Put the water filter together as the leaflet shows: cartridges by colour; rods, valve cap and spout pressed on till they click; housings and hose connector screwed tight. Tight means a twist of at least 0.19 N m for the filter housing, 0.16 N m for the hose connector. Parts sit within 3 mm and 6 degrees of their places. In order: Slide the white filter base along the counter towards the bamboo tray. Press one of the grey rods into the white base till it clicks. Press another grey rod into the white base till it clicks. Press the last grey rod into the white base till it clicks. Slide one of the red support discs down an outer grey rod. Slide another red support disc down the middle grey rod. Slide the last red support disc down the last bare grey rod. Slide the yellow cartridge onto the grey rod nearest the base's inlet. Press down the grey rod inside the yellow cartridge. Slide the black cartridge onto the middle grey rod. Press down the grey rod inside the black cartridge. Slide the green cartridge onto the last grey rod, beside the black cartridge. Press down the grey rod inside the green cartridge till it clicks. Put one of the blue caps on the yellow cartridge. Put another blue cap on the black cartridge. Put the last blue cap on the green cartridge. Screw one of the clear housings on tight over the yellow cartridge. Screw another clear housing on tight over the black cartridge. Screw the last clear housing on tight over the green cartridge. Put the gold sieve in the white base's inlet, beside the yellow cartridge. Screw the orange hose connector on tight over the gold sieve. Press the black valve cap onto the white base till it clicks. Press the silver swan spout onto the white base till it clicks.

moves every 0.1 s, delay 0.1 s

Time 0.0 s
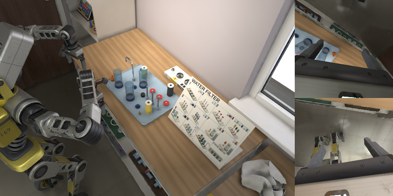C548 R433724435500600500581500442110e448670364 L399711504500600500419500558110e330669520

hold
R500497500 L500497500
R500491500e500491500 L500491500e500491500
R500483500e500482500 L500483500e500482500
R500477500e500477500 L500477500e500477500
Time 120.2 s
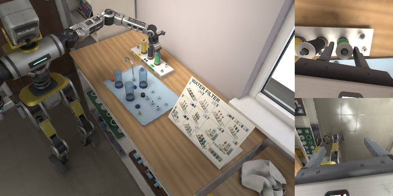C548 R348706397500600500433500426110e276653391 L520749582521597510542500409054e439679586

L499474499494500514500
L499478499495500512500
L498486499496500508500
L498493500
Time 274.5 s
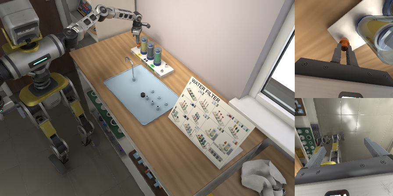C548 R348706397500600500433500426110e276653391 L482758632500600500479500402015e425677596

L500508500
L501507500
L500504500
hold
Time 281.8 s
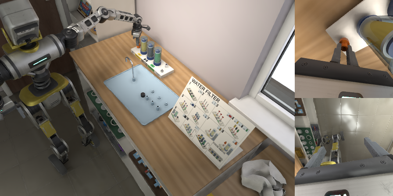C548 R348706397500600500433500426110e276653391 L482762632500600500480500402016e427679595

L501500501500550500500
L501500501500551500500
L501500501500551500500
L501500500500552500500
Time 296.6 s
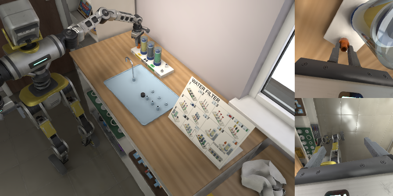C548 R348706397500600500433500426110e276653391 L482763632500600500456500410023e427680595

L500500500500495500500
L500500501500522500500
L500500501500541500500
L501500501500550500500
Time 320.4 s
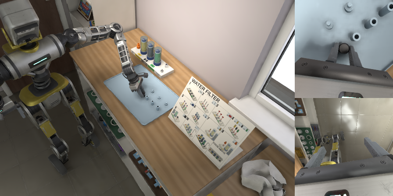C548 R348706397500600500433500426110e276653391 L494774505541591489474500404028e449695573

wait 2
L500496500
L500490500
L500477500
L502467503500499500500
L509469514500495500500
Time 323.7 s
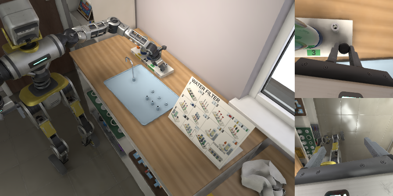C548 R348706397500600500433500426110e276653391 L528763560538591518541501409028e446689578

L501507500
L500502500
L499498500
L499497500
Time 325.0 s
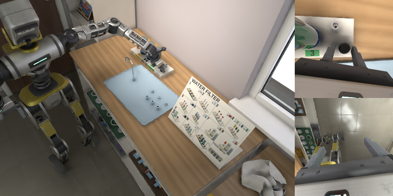C548 R348706397500600500433500426110e276653391 L528765560539590518541500409044e446689578

L499477500499500501500
L495470499498499503500
L489470498496498506497
L481477496493498510500
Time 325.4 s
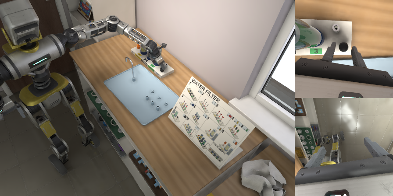C548 R348706397500600500433500426110e276653391 L527757559537591516542499409044e444686580

L475486495491498514497
L473490494490497516500
L473491493490497516500
L473490494490497515500
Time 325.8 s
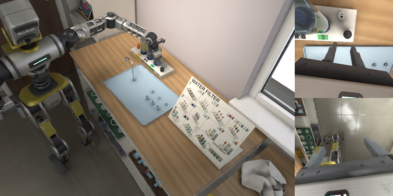C548 R348706397500600500433500426110e276653391 L517749557519598506546496411039e442682583

L472489494490497515496
L472489494490497515500
L473489494490497515500
L473489493489497516500
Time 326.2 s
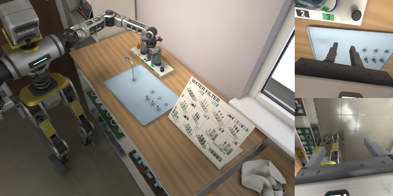C548 R348706397500600500433500426110e276653391 L505745555497600491551494414035e440679585

L472488493489497516496
L472488494490497515500
L473488494490497515500
L475488494491497515500
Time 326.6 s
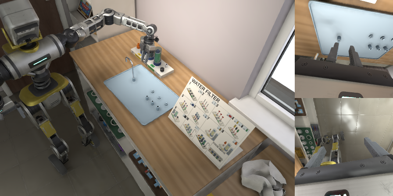C548 R348706397500600500433500426110e276653391 L493739552476594475556493417031e438677586

L477489495491498514497
L482491496493498510500
L488494497495498507500
L494497499
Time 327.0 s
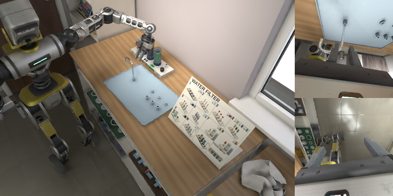C548 R348706397500600500433500426110e276653391 L484735549460584463560494420028e437676587

L498499500
hold
hold
L495510495
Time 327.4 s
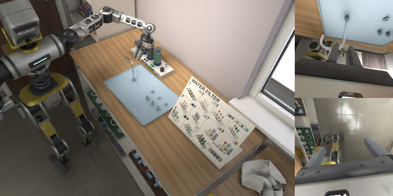C548 R348706397500600500433500426110e276653391 L482734549457581461561494421028e436675588

L490520490501500500500
L487527488
L487528488
L488526490
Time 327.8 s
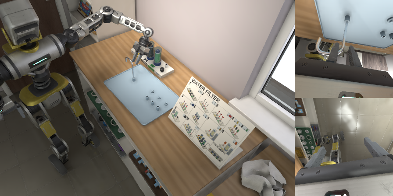C548 R348706397500600500433500426110e276653391 L478741546457582461561495421028e436675588

L491521492
L494513495
L497506497
hold
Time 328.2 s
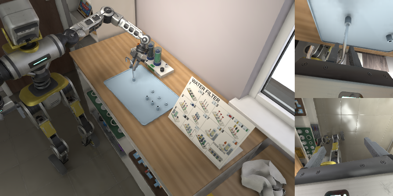C548 R348706397500600500433500426110e276653391 L474750542457582461561495421028e437676588

L500501500
L500500500500500500472
L500500500
hold
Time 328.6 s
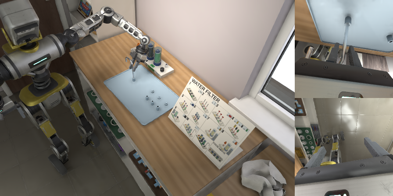C548 R348706397500600500433500426110e276653391 L474751542457582461561495421022e437676588

hold
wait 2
L500493500
L500485500
L500479500
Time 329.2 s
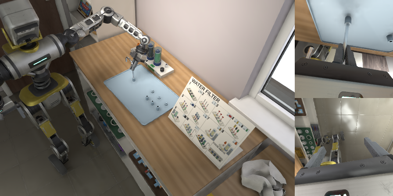C548 R348706397500600500433500426110e276653391 L474750542457582461561495421009e436675588

L501476501500501500500
L503474502500504499500
L505474503500507497500e498502502
L508483504499512495500
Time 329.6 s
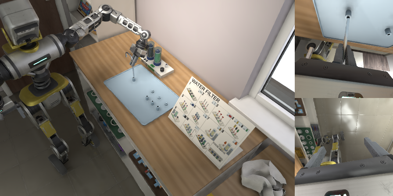C548 R348706397500600500433500426110e276653391 L474740542457582462559494420009e434673589

L510495506499516494500
L511501507499517493500
L511500507499517492500
L511500506499517492500
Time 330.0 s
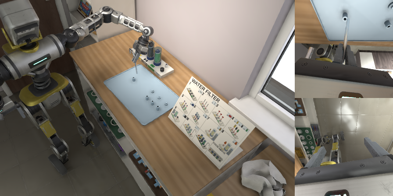C548 R348706397500600500433500426110e276653391 L479735545457585470540488409009e436676588

L512500506500517492500
L512500507500517492500
L512500507499517492500
L512500507499517493500
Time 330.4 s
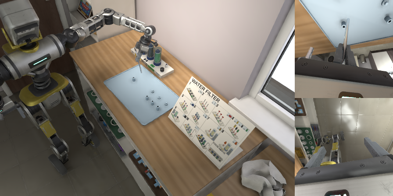C548 R348706397500600500433500426110e276653391 L484735548462590480514484402009e438678586

L512500506500517493500
L513500506500517492500
L513499506499517492500
L512499506499517492500
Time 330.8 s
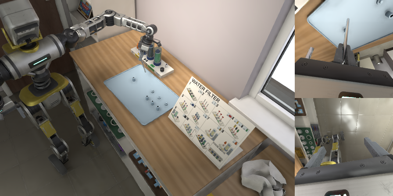C548 R348706397500600500433500426110e276653391 L489735550468594488486483402009e440679585

L512500506499517492500
L513500506499517492500
L513499506500516492500
L513499506500516492500
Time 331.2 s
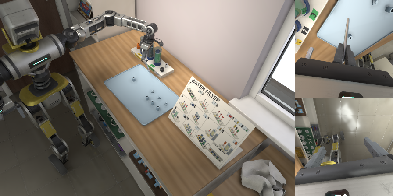C548 R348706397500600500433500426110e276653391 L494735553477597494460485410009e441680584

L513500506500517493500
L512500507500517494500
L512499506501517494500
L512499506502517494500
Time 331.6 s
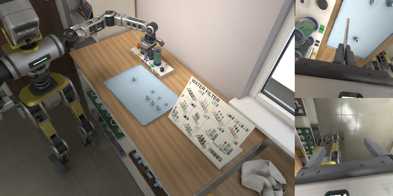C548 R348706397500600500433500426110e276653391 L500735556486599498437490423009e441680584

L512499506502517495500
L513499506502517495500
L513499506503517496500
L512499506504517496500
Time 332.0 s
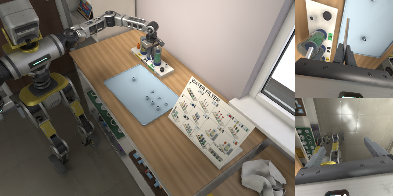C548 R348706397500600500433500426110e276653391 L505735558495600504419498442009e442680584

L512499506505517497500
L512499507506517497500
L512499507506517498500
L512499507507517498500
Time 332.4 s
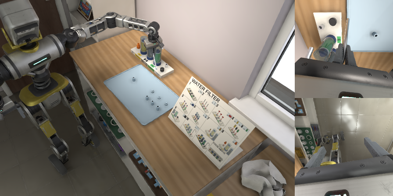C548 R348706397500600500433500426110e276653391 L511734561501599511406505465009e443682582

L512499506507517498500
L512499506507517498500
L512498507508517498500
L512498507508517498500
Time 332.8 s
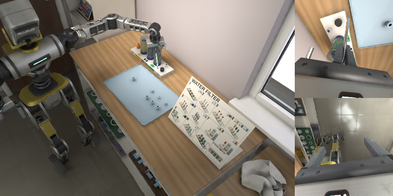C548 R348706397500600500433500426110e276653391 L516734564508598520401510491009e445684580

L512499506507517499500
L513499506507517499500
L513499506508517498500
L512498506508517498500
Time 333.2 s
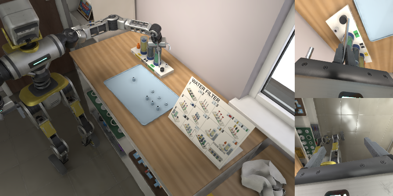C548 R348706397500600500433500426110e276653391 L522733567516595528402511518009e446685579

L512498506507517498500
L513498506507517498500
L513498506508517498500
L512498505508517499500
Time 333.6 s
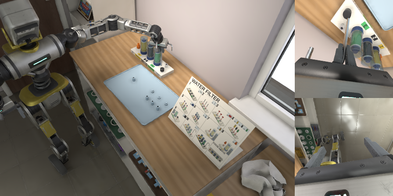C548 R348706397500600500433500426110e276653391 L527733569527591533411510544009e446685579

L512498505507517499500
L513499506507517498500
L513499505507517498500
L512499504507516498500
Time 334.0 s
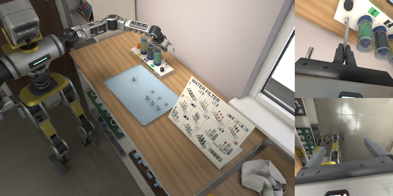C548 R348706397500600500433500426110e276653391 L533732572537586535425506566009e445684580

L511499504506514498500
L507504503504510499500
L503509502502505500500
L501507500
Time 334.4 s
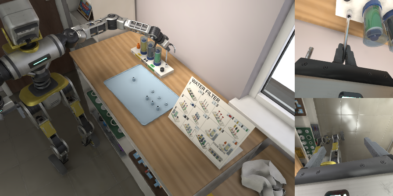C548 R348706397500600500433500426110e276653391 L537733573546582533441501580009e444684581

hold
hold
L500500500
L500501500
L501505501
